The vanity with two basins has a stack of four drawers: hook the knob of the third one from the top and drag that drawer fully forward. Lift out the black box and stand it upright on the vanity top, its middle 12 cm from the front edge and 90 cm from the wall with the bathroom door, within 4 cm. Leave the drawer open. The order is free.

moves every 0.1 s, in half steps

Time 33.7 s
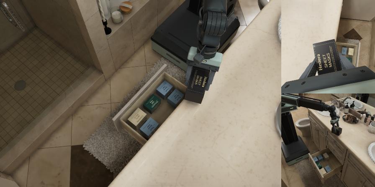C564 R538725366489594469405500531066e550662411

R571498413498472499500
R568496417498472499500
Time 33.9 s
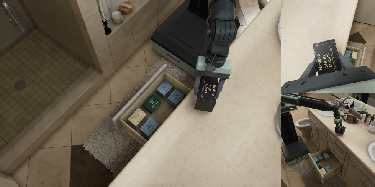C564 R546725357493594468402500521066e554662403

R558496430496476499500
R539496449496484501500
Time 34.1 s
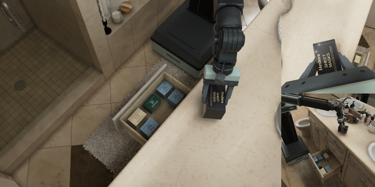C564 R553725347496594467401500511066e558662396

R521498473497492501500
hold
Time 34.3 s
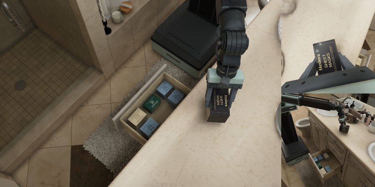C564 R555725345496594466400499509066e560662393

hold
hold
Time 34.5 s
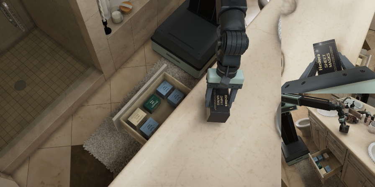C564 R555725345497594466400499509066e560662393

hold
R500500500
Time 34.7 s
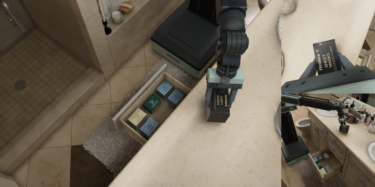C564 R555725345497594466400500509066e560662393

R500510500e497510501
R500524500e497526501
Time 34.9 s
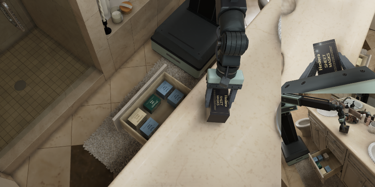C564 R555726345497594466400500509066e560662393

R500534500e497536501
R500530500e497532501
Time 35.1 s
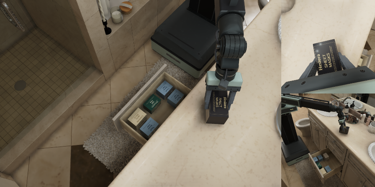C564 R555730345497594466400500509066e560666393

R499516502e497518501
hold
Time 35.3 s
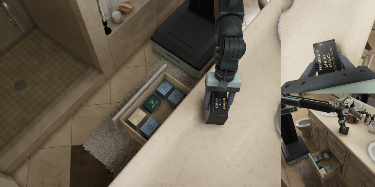C564 R555731345497594466400500509066e560668393

hold
hold
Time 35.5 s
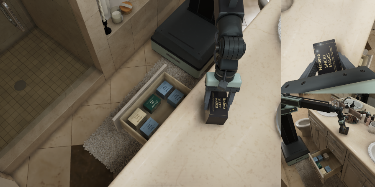C564 R555731345497594466400500509066e560668393

hold
R500500500500500500540
